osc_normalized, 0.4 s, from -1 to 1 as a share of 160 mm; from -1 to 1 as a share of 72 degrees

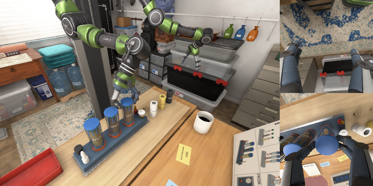R 620 -62 1016, 0 1 -100, -6 100 1, 47, tips 0 -32 144, 12 32 146, -12 33 146. L 442 593 970, 0 0 -100, -100 0 0, 126, tips 0 75 145, 12 -74 147, -12 -74 147. Base. Camera 1014 -248 1383, -68 44 -59, 55 84 -1

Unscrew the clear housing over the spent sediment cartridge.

[0.009, 0.006, -0.001, 0.001, -0.001, 0.621, 0.49, 0.000, -0.038, 0.027, 0.000, 0.024, 0.011, 0.000, 0.024, 0.012, -0.002, -0.001, 0.002, 0.000, 0.000, 0.000, -1.00, 0.000, 0.000, 0.000, 0.000, 0.000, 0.000, 0.000, 0.000, 0.000, 0.000, 0.000, 0.000]
